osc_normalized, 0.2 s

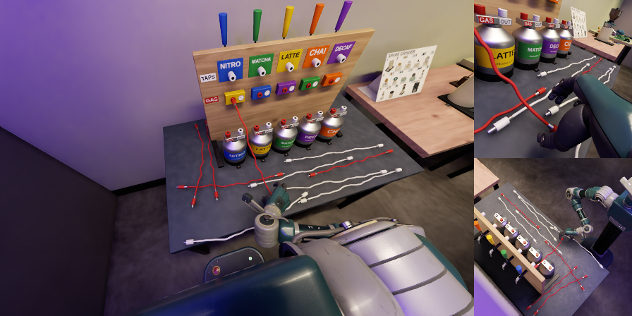R 321 -228 86, 49 -7 -87, 37 -89 28, 56, tips 15 11 125, 24 82 125, 7 82 125, -10 40 66, -22 39 60. Base. Head -16 56. Camera 119 -24 720, 54 -15 -83, -28 -96 0

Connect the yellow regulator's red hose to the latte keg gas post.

[-0.129, -0.073, -0.104, 0.055, -0.029, -0.122, -0.17, 0.000, 0.000, 0.000, 0.000, 0.000, 0.000, 0.000, 0.000, 0.000, 0.000, 0.000, 0.000, 0.000, 0.000, 0.000, 0.000, 0.000, 0.000, 0.000, 0.000]
